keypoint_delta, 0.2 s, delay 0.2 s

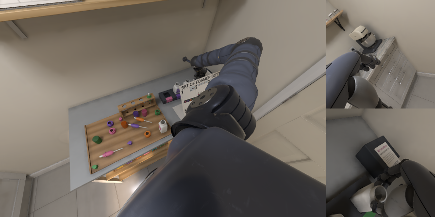R 276 585 712, 3 100 -1, 70 -1 72, 25, tips 15 26 124, 23 65 125, 6 66 125, -10 43 56, -22 41 51. L -553 317 -188, -33 94 10, 90 34 -26, 96, tips 15 12 123, 21 -106 124, 4 -106 125, -13 -107 122, -28 -104 102. Base. Head -54 55. Camera 703, 0 82 57, 100 0 0

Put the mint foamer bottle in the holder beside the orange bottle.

R500501500496500497503500504t500497500i500503500m500503500r500500500l500500500 L500500500 B500500500 E500500
